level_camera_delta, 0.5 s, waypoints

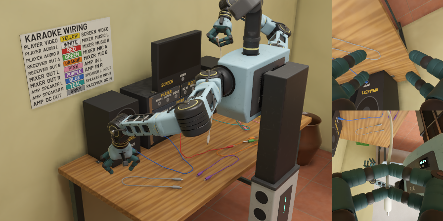R 233 491 1780, -24 77 -60, 93 0 -38, 0, tips 19 -5 109, 19 6 110, -19 6 106, -19 -7 106. L -182 824 1289, -9 95 29, -95 0 -30, 57, tips 19 36 119, 19 -37 119, -19 -37 119, -19 36 119. Base. Camera 1015, 0 41 91, 100 1 0

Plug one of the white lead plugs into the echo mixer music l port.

R513502528500522500500t500513488i500481481m500487488r500513488 L500500500500500500501t500500500i500500500m500499501r500500500 B500500500
